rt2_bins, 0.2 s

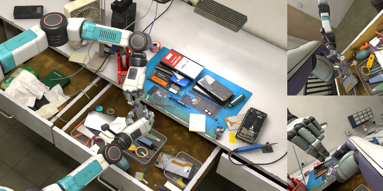R 606 347 128, -15 96 -23, 91 23 35, 27, tips 15 23 122, 20 65 123, 5 66 123, -13 65 120, -28 62 108. L 587 357 163, 33 -13 -93, 29 96 -3, 14, tips 16 -32 122, 24 -61 123, 7 -61 122, -8 -28 64, -17 -31 57. Camera 786 -728 1521, -10 63 -77, 98 21 5

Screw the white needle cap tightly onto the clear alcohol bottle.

0 128 128 128 128 128 128 221 128 128 128 128 128 128 128 128 128 128 128 128 128 128 128 128 128 128 130 128 122 255 128 128 128 128 128 128 128 128 128 128 128 128 128 128 128
